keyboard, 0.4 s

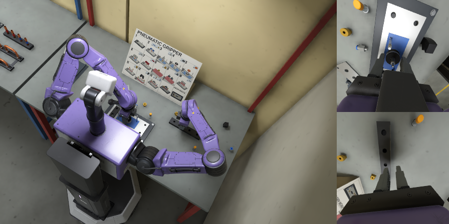R 274 1463 674, 0 100 0, -31 0 -95, 20. L -27 1488 715, 1 100 0, -40 0 -92, 46. Base. Camera 1547, 12 88 45, 99 -13 0

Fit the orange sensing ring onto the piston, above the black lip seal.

R> a23 r7 w5 q2 z31 L> a2 r56 w2
